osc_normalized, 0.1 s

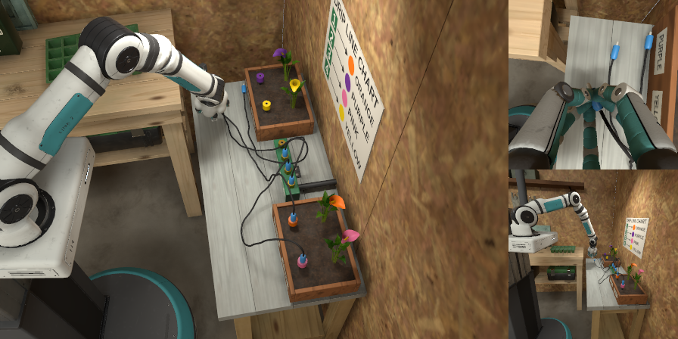R 414 559 105, -9 50 -86, 76 -53 -39, 11, tips 0 -10 144, 9 -3 144, 13 9 145, -13 8 145, -9 -3 144. Base. Camera 573 -483 1342, -1 54 -84, 100 0 -2

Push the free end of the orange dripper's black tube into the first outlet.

[0.095, -0.081, 0.042, -0.044, -0.157, 0.060, 1.00, 0.000, 0.000, 0.000, 0.000, 0.000, 0.000, 0.000, 0.000, 0.000, 0.000, 0.000, 0.000, 0.000, 0.000, 0.000, 0.000, 0.000, 0.000]
